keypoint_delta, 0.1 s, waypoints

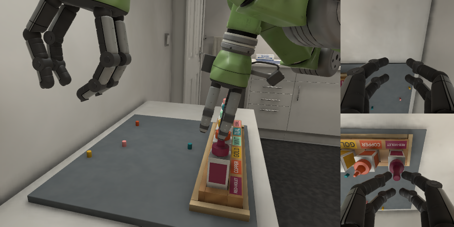R 89 174 452, -20 98 3, -23 -2 -97, 17, tips 18 -17 147, 18 16 147, -18 11 145, -18 -11 145. L -121 58 307, -25 97 -2, -95 -24 20, 33, tips 18 24 147, 18 -24 147, -18 -24 146, -18 24 147. Base. Camera 355, 0 31 95, 100 -2 0

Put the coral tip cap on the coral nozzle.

R501493500503500518496499481t500491500i500510500m500515502r500485502 L500500500496500501505501499i500499500m500500500r500500500
